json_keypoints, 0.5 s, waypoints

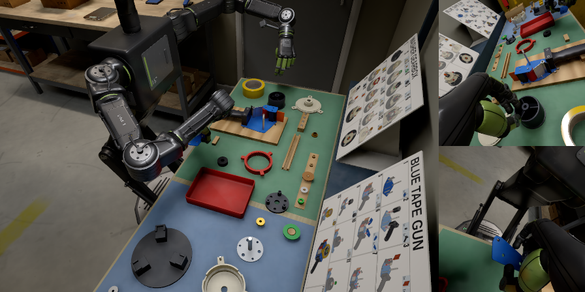R 294 -120 85, -1 -1 -100, -97 23 0, 16, tips 17 25 107, 17 68 108, 6 44 64, -10 42 57, -22 41 52. L 462 333 138, -8 -19 -98, -38 91 -14, 7, tips 14 -36 124, 24 -58 125, 6 -57 125, -10 -40 66, -21 -39 59. Base. Camera 712 -769 799, -33 63 -70, 92 40 -7
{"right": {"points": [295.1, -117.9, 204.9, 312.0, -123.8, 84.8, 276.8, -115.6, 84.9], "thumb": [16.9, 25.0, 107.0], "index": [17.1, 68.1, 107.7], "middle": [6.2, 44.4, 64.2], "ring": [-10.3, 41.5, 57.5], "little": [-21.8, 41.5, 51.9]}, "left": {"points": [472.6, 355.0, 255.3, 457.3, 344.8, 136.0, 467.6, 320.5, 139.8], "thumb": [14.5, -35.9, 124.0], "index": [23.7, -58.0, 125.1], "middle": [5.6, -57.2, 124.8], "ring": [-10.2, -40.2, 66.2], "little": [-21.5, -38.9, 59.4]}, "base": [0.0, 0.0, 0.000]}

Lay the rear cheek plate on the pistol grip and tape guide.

{"right": {"points": [312.2, -84.1, 229.9, 317.9, -92.7, 109.9, 302.9, -78.1, 109.9], "thumb": [17.1, 29.0, 105.4], "index": [18.0, 64.9, 106.7], "middle": [6.2, 44.5, 64.2], "ring": [-10.5, 41.7, 57.4], "little": [-21.5, 41.5, 51.7]}, "left": {"points": [509.8, 266.0, 261.1, 504.8, 251.8, 141.3, 506.1, 225.6, 147.4], "thumb": [14.6, -35.8, 124.0], "index": [23.7, -58.1, 125.1], "middle": [5.3, -57.0, 124.8], "little": [-21.2, -38.9, 59.5]}, "base": [0.0, -0.2, 0.000]}
